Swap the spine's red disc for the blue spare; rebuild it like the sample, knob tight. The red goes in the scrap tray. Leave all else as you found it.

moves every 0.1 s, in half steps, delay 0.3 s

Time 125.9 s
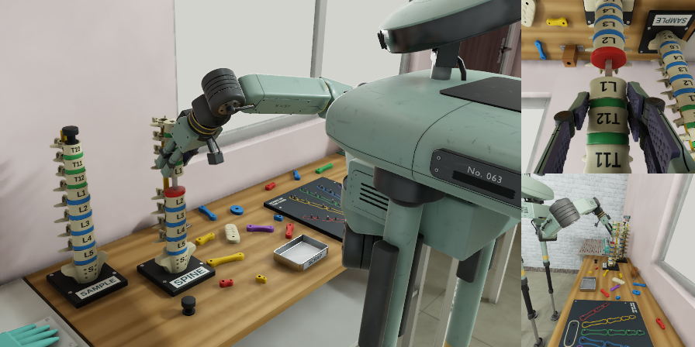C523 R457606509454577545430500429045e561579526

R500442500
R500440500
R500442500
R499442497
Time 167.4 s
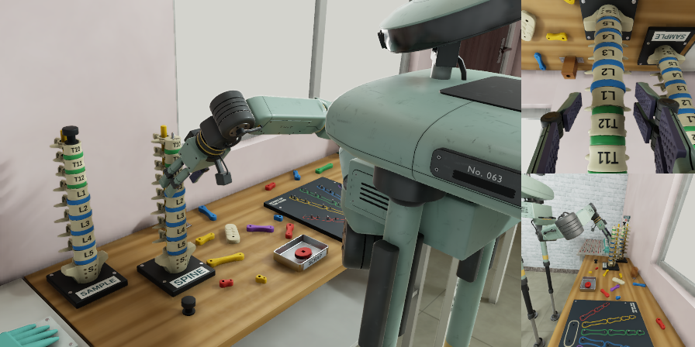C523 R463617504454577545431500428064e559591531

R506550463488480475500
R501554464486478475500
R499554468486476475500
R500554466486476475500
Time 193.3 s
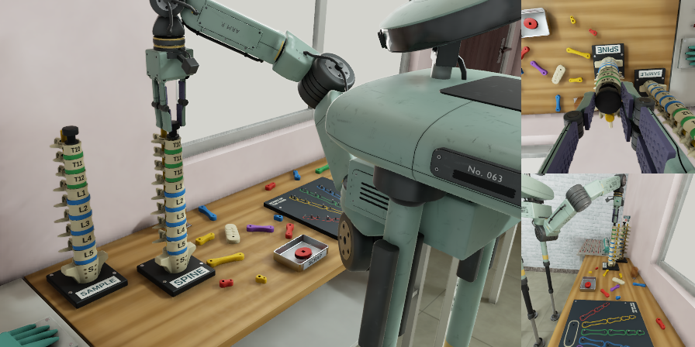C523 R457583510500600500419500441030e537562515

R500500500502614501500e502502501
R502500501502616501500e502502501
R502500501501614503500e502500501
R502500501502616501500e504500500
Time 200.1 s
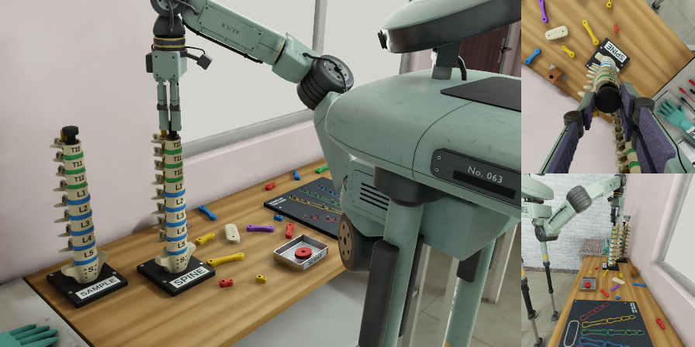C523 R457583510500600500486500401030e537563516

R500500500500614500500e499502502
R500500500500614500500e500500500
R500500500500616500500e500500500
R500500500502614501500e500502500
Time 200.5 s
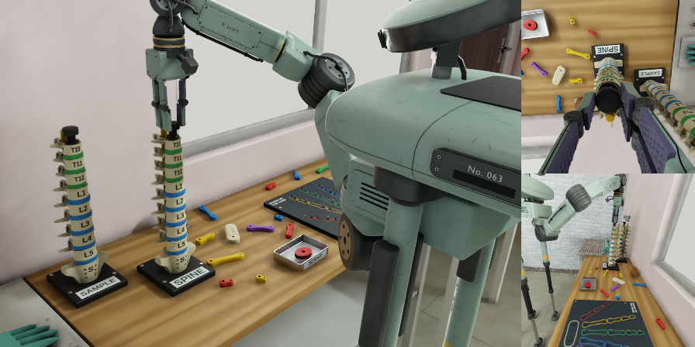C523 R457583510500600500419500442030e537562515

R502500501502616501500e502502501
R502500501500616500500e502500501
R502500501500614500500e503500499
R502500501502616501500e503500499
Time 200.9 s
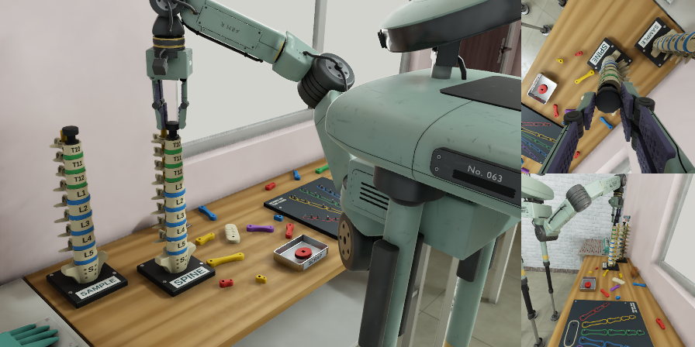C523 R457583510500600500402500522030e537562515

R502500501502616501500e502500501
R502500501502610501500e504500502
R502500501502584501500
R503500499502556501500e503500499
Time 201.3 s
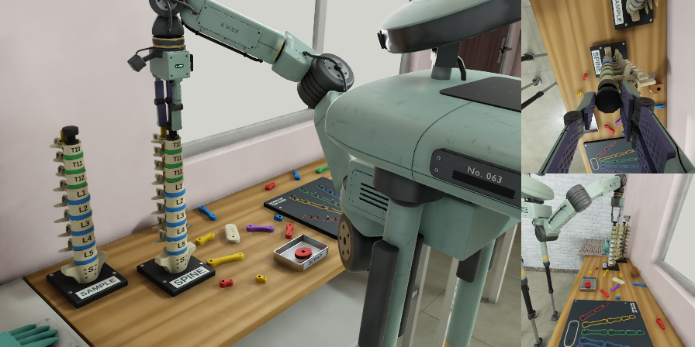C523 R457583510500600500450501587030e537562515

R503500499502542501500
R503500499501538498500e500500500
R503500499501538498500
R503500499501542498500e499502502
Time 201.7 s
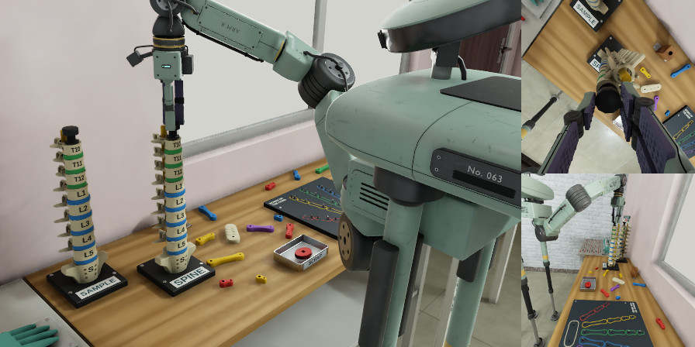C523 R457583510500600500504500600030e537562515

R503500499500568500500e499502502
R503500499500596500500e500502500
R503500499501610498500e500500500
R503500499501614498500e500500500
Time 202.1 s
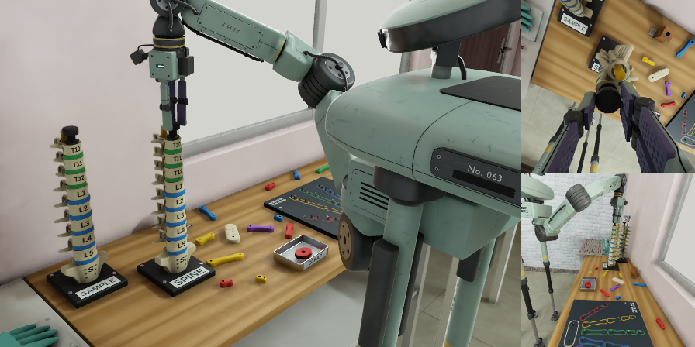C523 R457583510500600500535500594030e538561515

R503500499500614500500e500500500
R503500499500616500500e501500498
R501500498500614500500e500500500
R501500498500616500500e500500500
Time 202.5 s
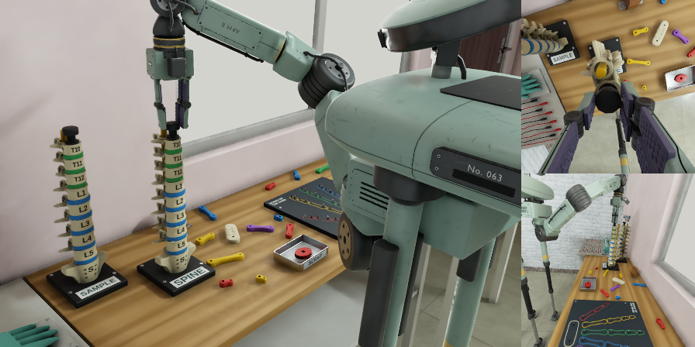C523 R457583510500600500592500540030e538562515

R501500498500616500500e500500500
R501500498500616500500e500500500
R501500498500614500500e502500501
R501500498500606500500e502500501
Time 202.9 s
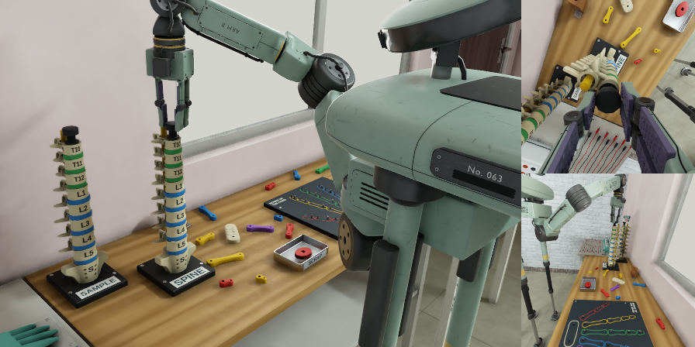C523 R457583510500600500591500459030e537562515

R501500498500570500500
R500500500500528500500
hold
hold
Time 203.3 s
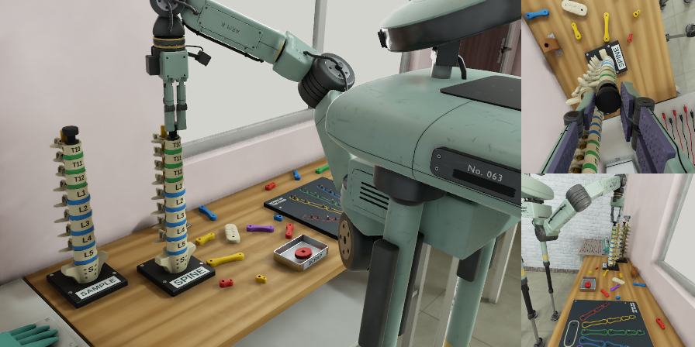C523 R457583510500600500536500407030e537562515

R501500498500498500510
R501500498500498500509
R500500500
hold
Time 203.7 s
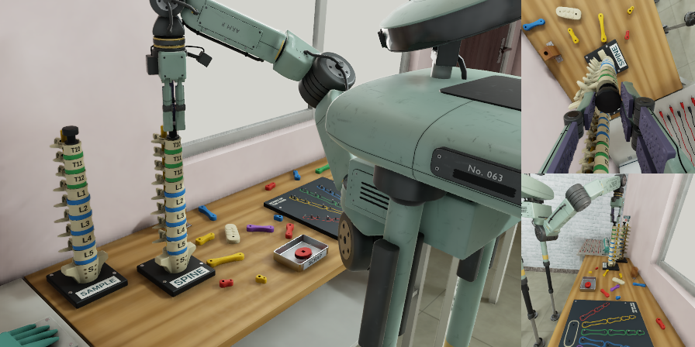C523 R457583510500600500531500405030e538561515

R500500500500492500500
R500500500500454500500
R500500500500412500500
R499502502500390500500e494512506
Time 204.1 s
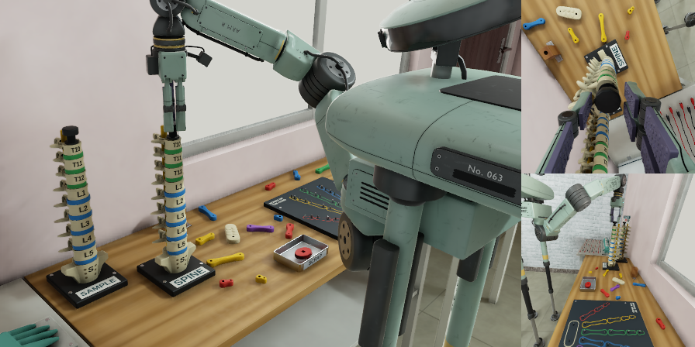C523 R457583510500600500532500405039e538561515

R500502500500386500500e500500500
R500498500500386500500e501498498
R500498500500384500500e500500500
R500500500500386500500e500500500
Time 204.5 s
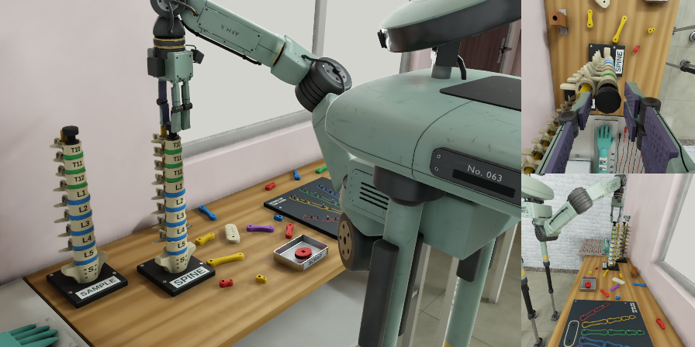C523 R457583510500600500581500442039e536564517

R500500500500384500500e500500500
R500500500500386500500e500498500
R500500500501388498500e501498498
R500500500501384498500e501500498
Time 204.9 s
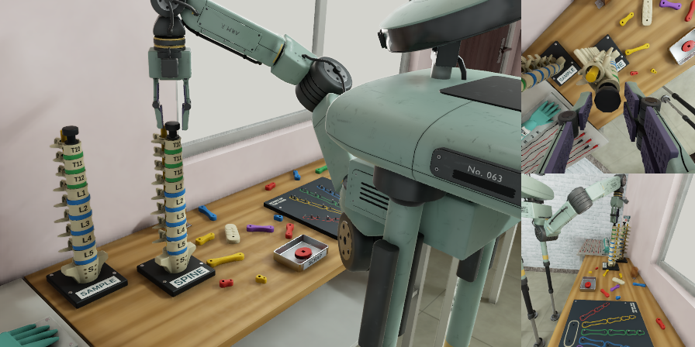C523 R457583510500600500597500523039e536564516

R500500500500386500500e500500500
R500500500500384500500e502500501
R500500500500384500500e502500501
R500500500500386500500e500500500
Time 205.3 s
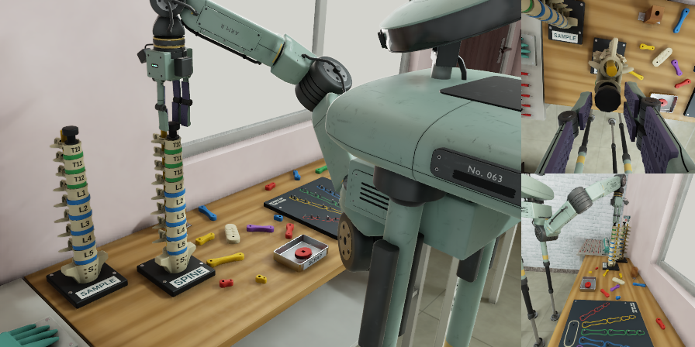C523 R457583510500600500550500587039e536564516

R500500500500386500500e500500500
R500500500500386500500e500500500
R500500500501386498500e498500499
R500500500501386498500e498500499
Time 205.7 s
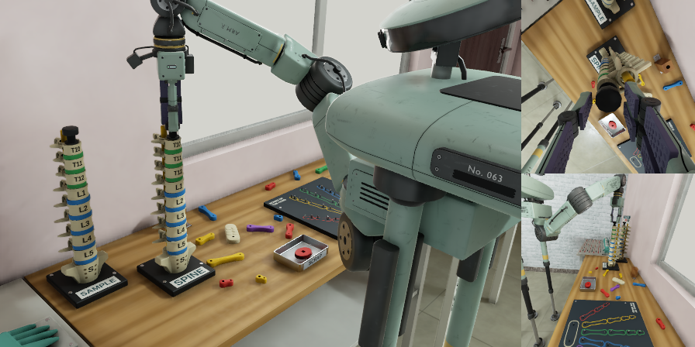C523 R457583510500600500468500595039e536564516

R500500500498386499500e500498500
R500500500498384499500e500498500
R500500500500386500500e500500500
R500500500500384500500e500500500
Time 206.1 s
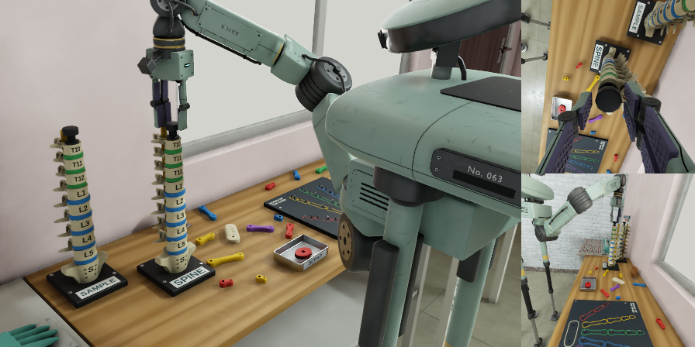C523 R457583510500600500408500539039e536564516

R500500500500386500500e500500500
R500500500500386500500e500500500
R500500500500384500500e500500500
R500498500501386498500e499498497
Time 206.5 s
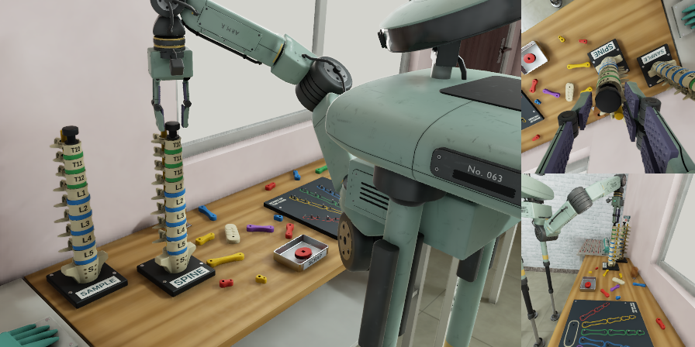C523 R457583510500600500409500459039e536564516

R500500500501390498480e498498499
R500500500500416500500e500500500
R500500500500448500500
R500500500500476500500
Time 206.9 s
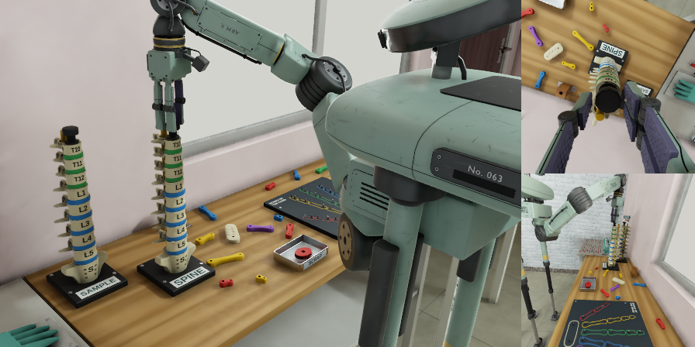C523 R457583510500600500469500405039e536564516

R500500500500492500500
hold
hold
hold
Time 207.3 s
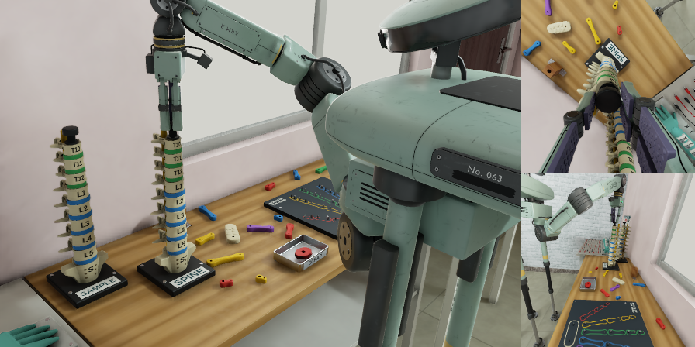C523 R457583510500600500503500400030e536564517

hold
R500500500500516500500e506490494
R500500500500534500500
R500500500500568500500e504494497
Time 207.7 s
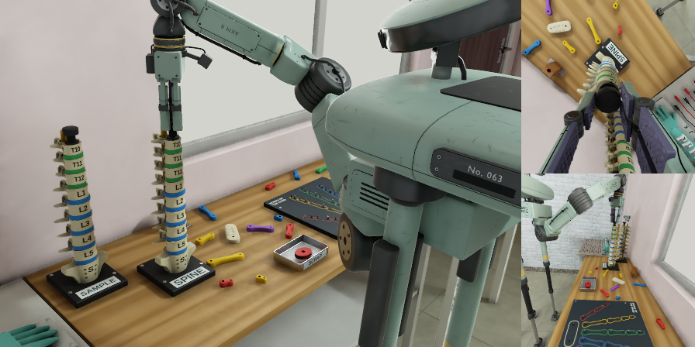C523 R457583510500600500503500400029e536564517

R500500500500596500500
R500500500500610500500e505492496
R500500500502616501500e503498499
R500500500502618501500e500502500
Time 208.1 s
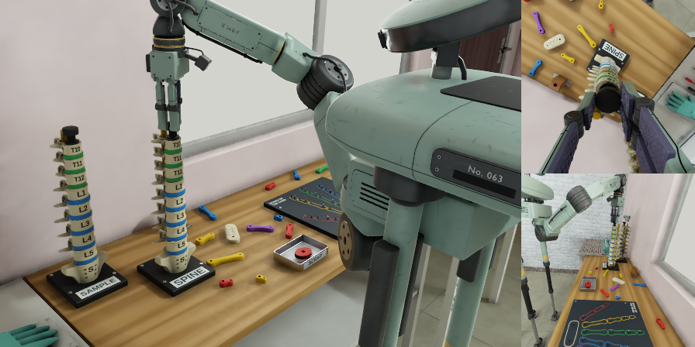C523 R457583510500600500468500405029e537563516

R500500500502614501500e500500500
R500500500500616500500e500500500
R500500500500614500500e502500501
R502500501502616501500e503500499
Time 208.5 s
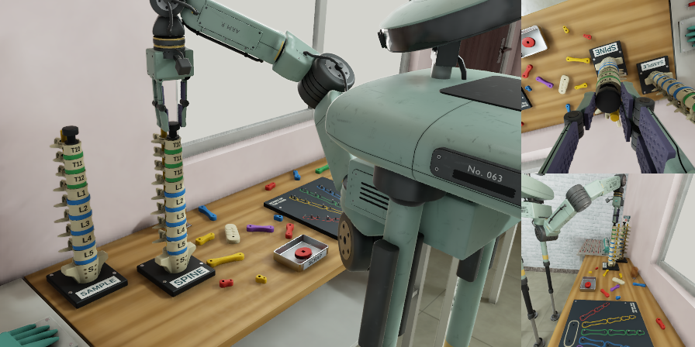C523 R457583510500600500408500460029e537562515

R502500501502616501500e503500499
R502500501500616500500e503500499
R502500501502614501500e502500501
R502500501502616501500e502500501
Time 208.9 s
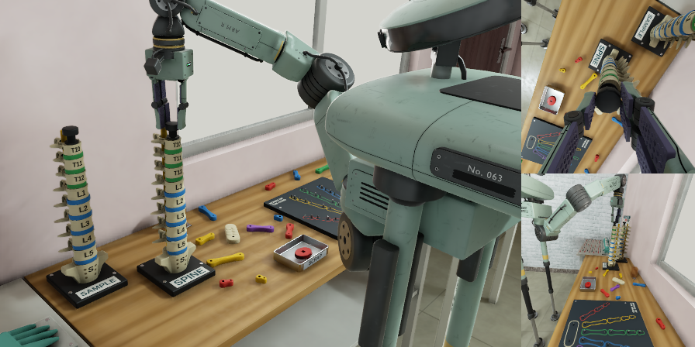C523 R457583510500600500409500541029e537562515

R502500501502616501500e504500500
R502500501502616501500e504500500
R503500499502616501500e502500501
R503500499502614501500e502500501
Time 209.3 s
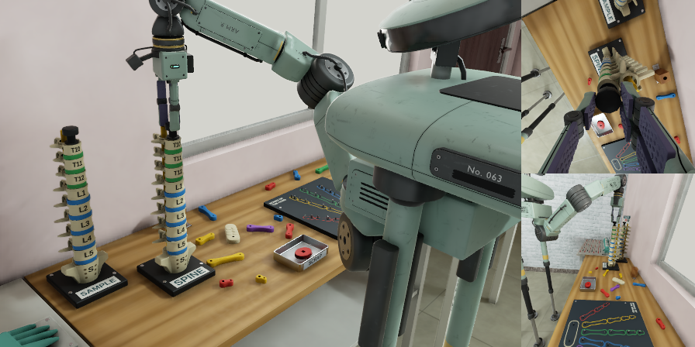C523 R457583510500600500469501595029e537562515

R503500499500614500500e503498499
R503500499500614500500e501498498
R503500499501608498500e500500500
R500500500500480500500e500500500
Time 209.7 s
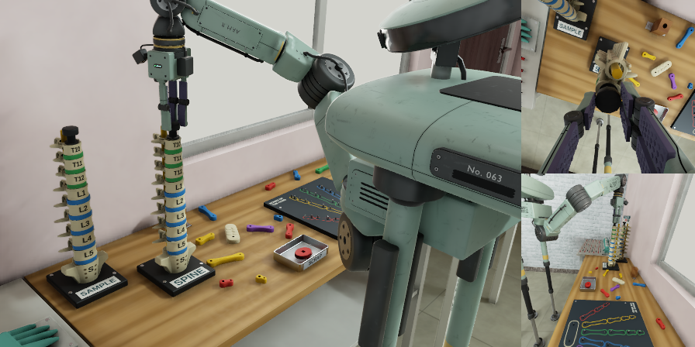C523 R457583510499600500551501586029e537562515

hold
hold
hold
hold
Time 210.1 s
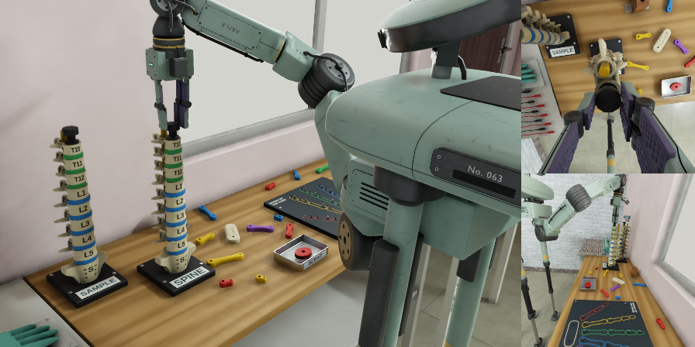C523 R457583510500600500573500569029e537562515

R500500500499538502500e501502503
R500500500499574502500e502502501
R500500500499578502500e500500500
R500500500499562502500e502500501
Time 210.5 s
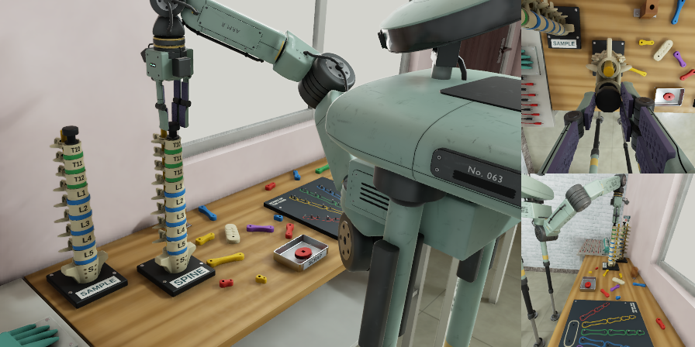C523 R457583510500600500570500571029e538562515

R500500500500550500500
R500500500500540500500e500498500
R500502500500524500500
R500502500
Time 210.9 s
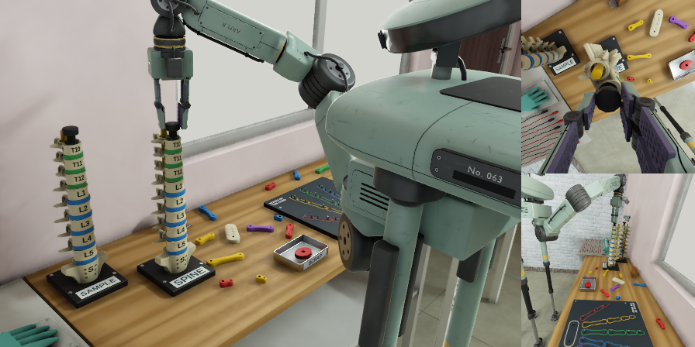C523 R457583510499600500596501529030e538562515

hold
hold
R500502500500504500516
hold
hold
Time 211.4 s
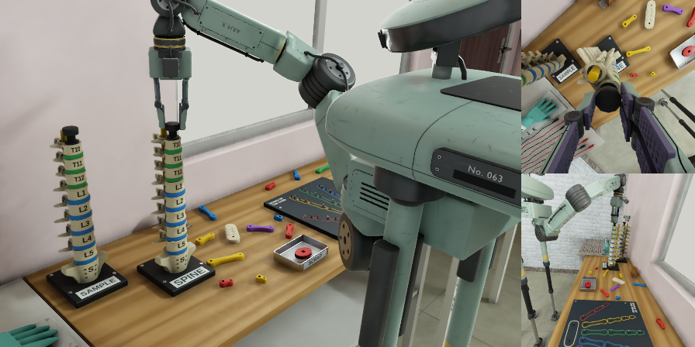C523 R457583510499600500599501517029e538562515

hold
hold
hold
R500496500
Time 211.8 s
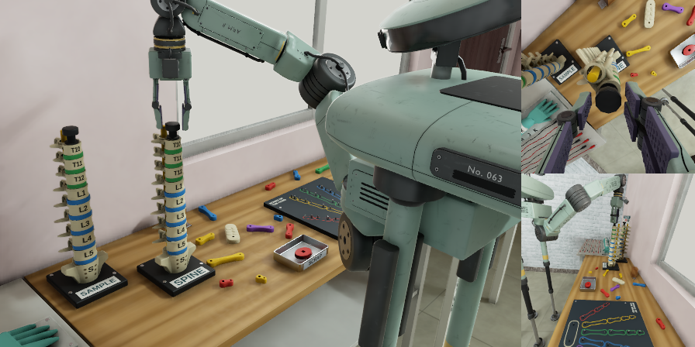C523 R457583510499600500599501516044e538562515

R500494500
R501490498
R505484496499500502500e502502501
R514484487498500504500e512502504
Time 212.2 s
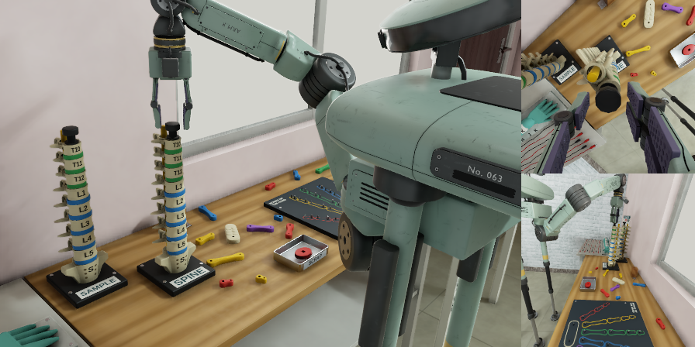C523 R457582510499600500599501515045e538561515

R526490478e524500506
R540496463e537498506
R553502449e546498504
R561508442501500498534e550498504
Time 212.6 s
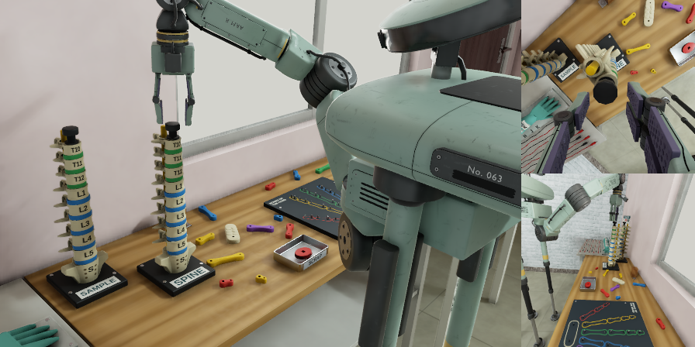C523 R458580509498600499599502515045e538561515

R564514437500500496500
R564520437
R563524438
R553522449
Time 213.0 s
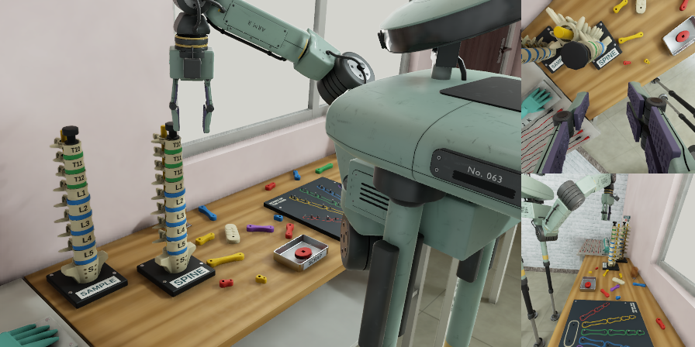C523 R468580499498600500599502515047e548561516

R538516464
R520508479
R508504493
hold
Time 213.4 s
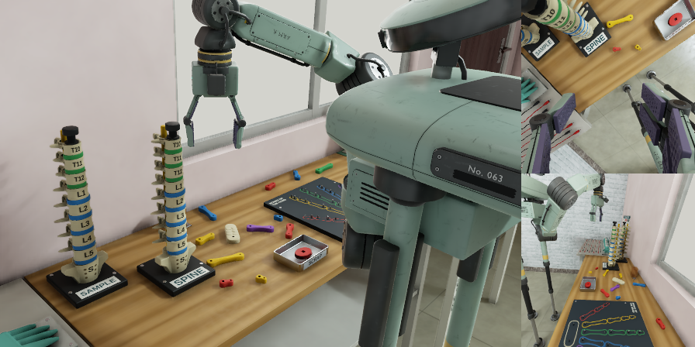C523 R482585485499600500599501515079e558561517

hold
hold
hold
hold
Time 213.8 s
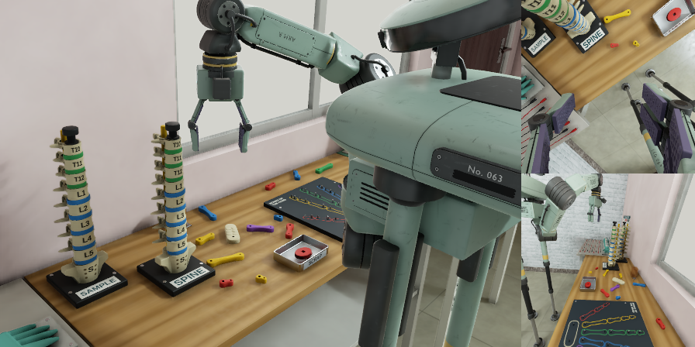C523 R484586484499600500599501515079e560561517

hold
hold
hold
hold
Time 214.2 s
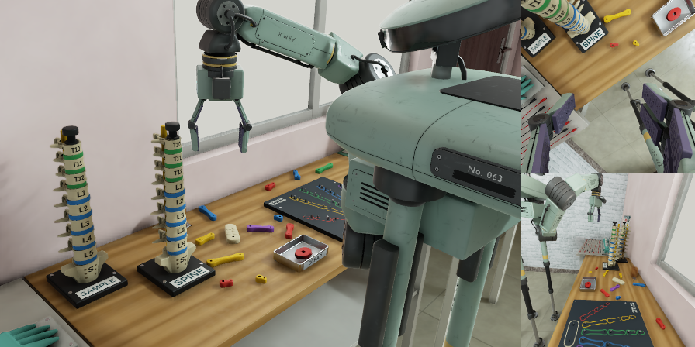C523 R484586484499600500599501515079e560561517

hold
hold
hold
hold
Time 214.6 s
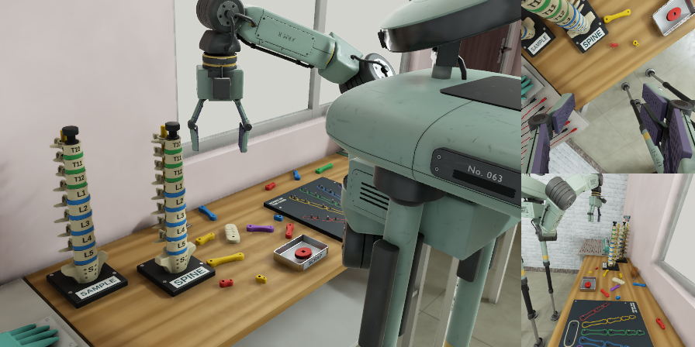C523 R484586484499600500599501515079e560561517

done
